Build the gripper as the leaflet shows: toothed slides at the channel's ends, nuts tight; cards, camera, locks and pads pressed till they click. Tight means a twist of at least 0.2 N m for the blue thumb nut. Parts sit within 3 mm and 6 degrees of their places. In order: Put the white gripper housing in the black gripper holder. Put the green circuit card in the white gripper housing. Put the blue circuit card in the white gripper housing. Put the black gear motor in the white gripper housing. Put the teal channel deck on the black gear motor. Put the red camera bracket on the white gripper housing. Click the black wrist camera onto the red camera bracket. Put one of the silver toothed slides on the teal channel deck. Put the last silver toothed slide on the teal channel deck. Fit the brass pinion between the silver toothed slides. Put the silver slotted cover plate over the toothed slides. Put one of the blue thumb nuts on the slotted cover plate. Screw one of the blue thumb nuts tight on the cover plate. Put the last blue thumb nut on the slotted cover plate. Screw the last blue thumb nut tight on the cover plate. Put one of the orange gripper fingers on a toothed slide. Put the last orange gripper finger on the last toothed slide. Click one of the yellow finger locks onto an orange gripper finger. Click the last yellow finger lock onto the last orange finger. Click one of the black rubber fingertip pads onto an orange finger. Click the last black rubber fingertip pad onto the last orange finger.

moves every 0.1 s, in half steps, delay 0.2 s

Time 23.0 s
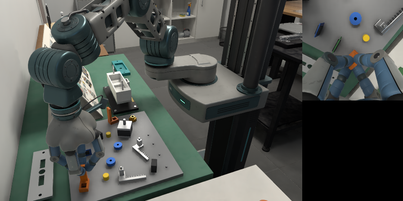C530 R456599350501600501512500401002t500490657i515500657m500511657r485500657e485512411

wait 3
Rt500515491i474499484m500477484r526499484
Rt500507496i487500493m500488493r513500493
Rt500499500i501500500m500501500r499500500
Rt500498500i502500500m500502500r498500500
Rt500496500i504500500m500504500r496500500
Rt500492500i506500500m500508500r494500500
Rt500492500i506500500r494500500
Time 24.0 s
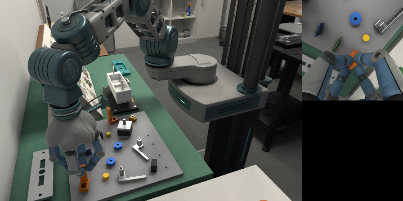C530 R456599350501600501512500401007t500487657i518500657m500514657r482500657e485512411

Rt500495500i501500500r499500500
Rm500502500
R500496500i498500500r502500500
R500488500
